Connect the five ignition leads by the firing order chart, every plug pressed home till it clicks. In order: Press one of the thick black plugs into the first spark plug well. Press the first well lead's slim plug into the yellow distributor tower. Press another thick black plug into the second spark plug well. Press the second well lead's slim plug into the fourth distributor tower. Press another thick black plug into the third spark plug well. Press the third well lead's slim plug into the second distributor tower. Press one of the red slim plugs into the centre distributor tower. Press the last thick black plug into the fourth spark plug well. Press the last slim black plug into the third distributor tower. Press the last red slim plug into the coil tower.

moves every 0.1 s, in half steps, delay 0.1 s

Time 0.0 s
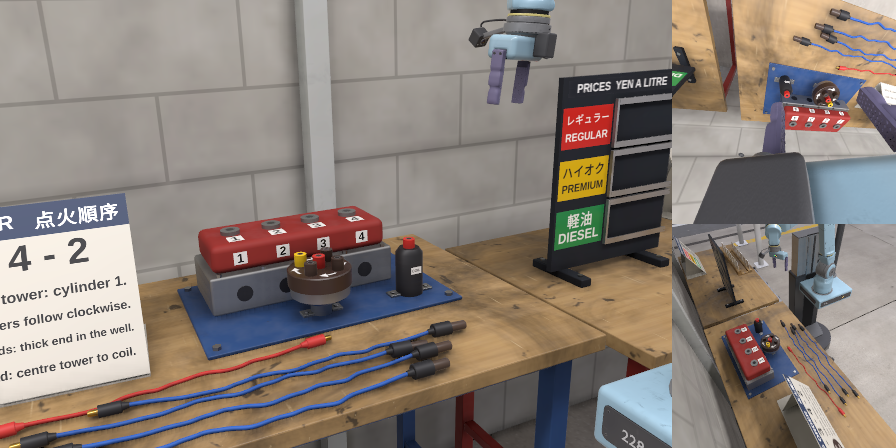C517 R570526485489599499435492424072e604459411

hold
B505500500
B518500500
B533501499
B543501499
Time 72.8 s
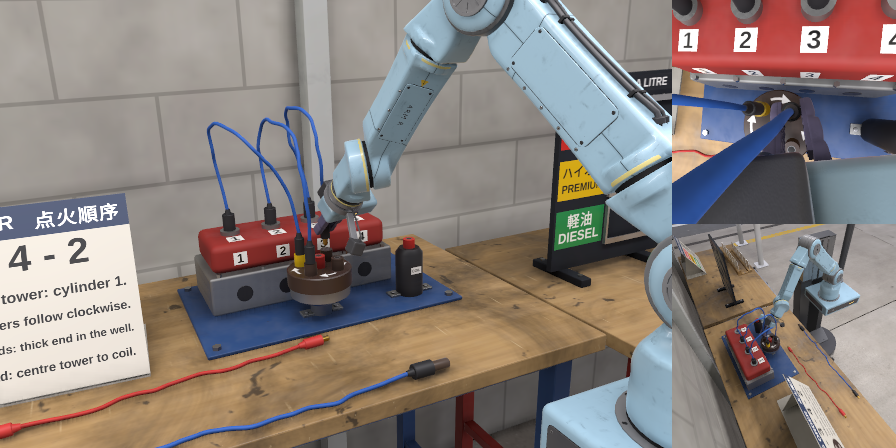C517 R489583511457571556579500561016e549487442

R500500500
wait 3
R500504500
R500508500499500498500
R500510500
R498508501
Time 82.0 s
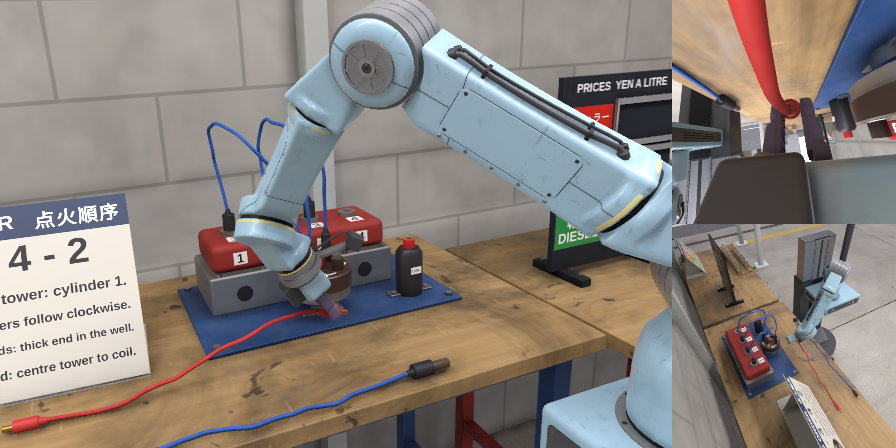C517 R498601463537590524454496588016e522492413

R559432475486500554500
R565430486488502554500
R558434514492508552500e634428514
R547440545496514548500e605456516
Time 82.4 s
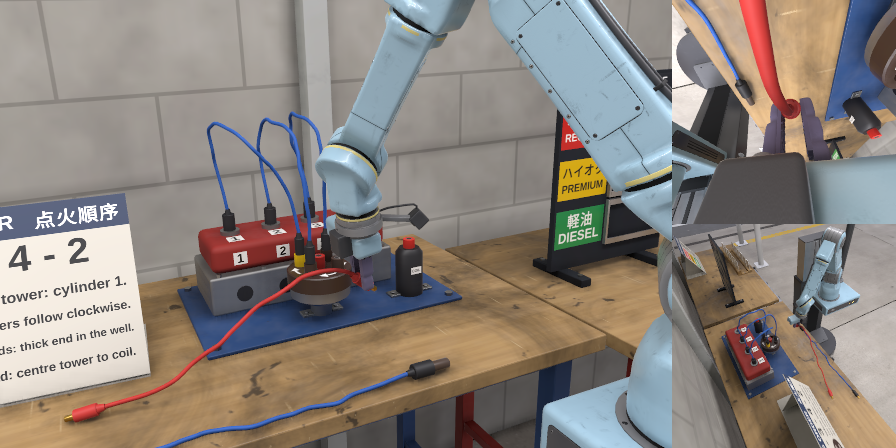C517 R512586459498599514458486590016e553471416

R524454567497520542500e577478529
R493474580495524539500e548502554
R467488588491526537500
R445500590485526539500
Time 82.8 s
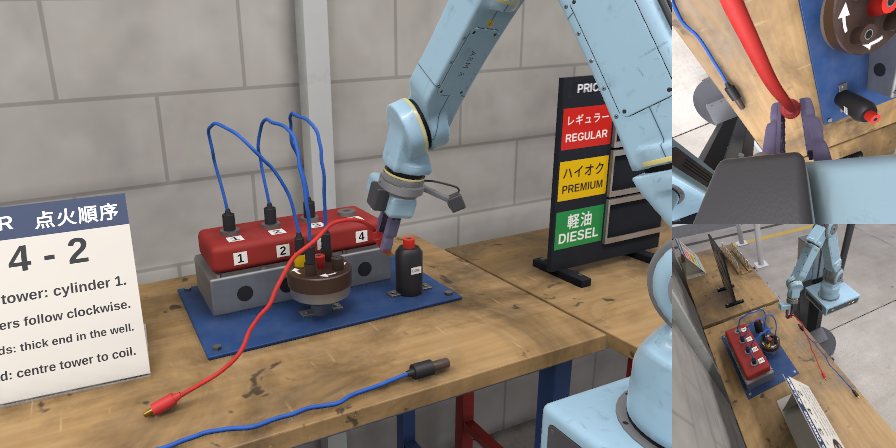C517 R514578474470594513478480595016e564471426

R429504589480526543500
R423510584477524543500
R424512573479520541500
R435516557484516532500
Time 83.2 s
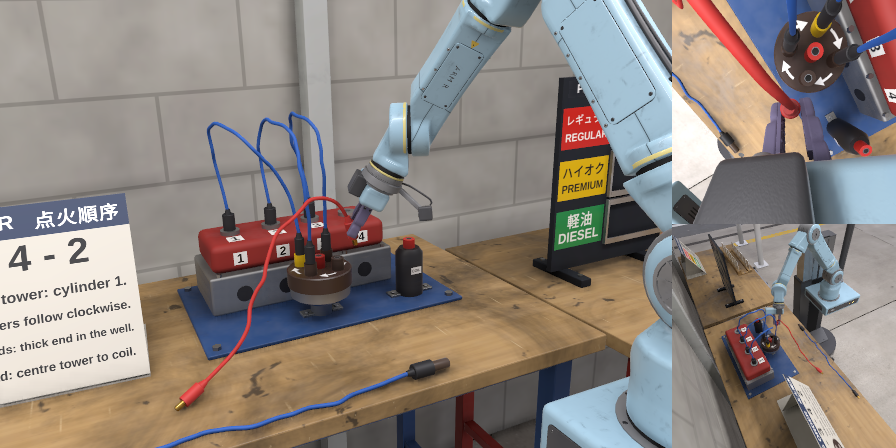C517 R499579492445583507501492600016e569482448

R447518543488512524500
R460520523494508515500
R476518511
R486512501498500501500
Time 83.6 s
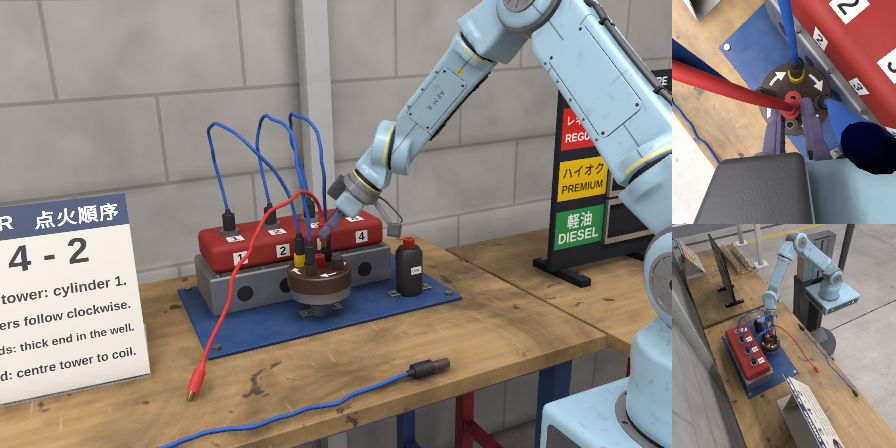C517 R489583500434575507509499600016e569491457

hold
hold
hold
hold
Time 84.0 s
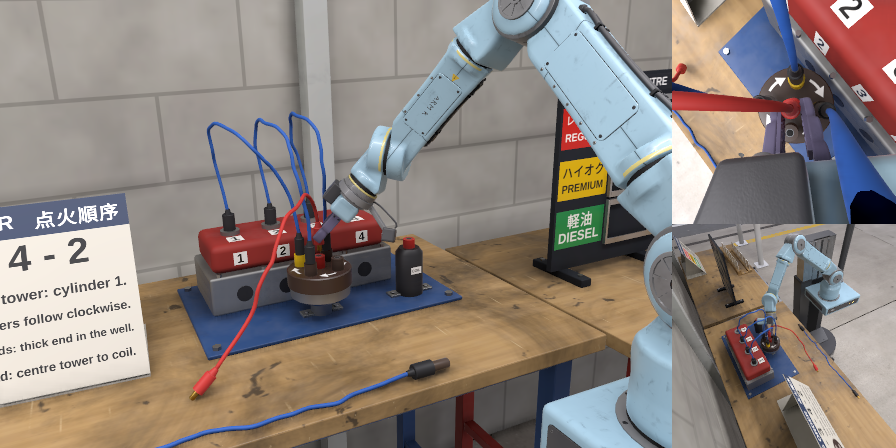C517 R488584500434575506509500600016e568492458

hold
hold
hold
hold
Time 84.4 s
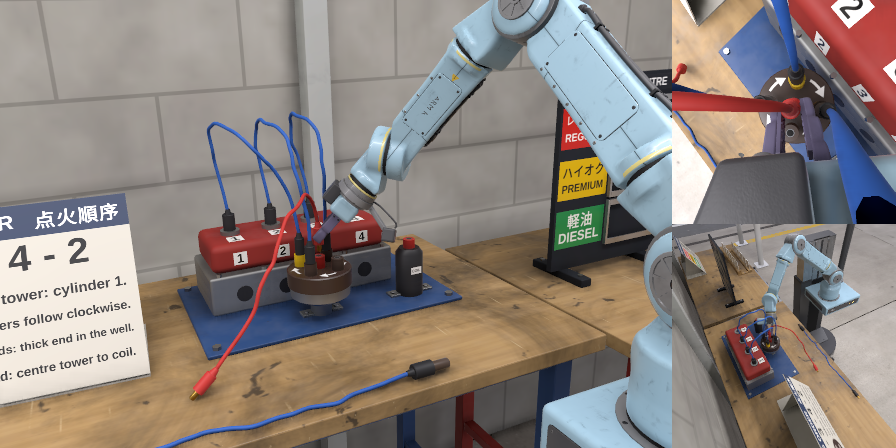C517 R488584500434575506509500600016e568492458

hold
hold
hold
hold
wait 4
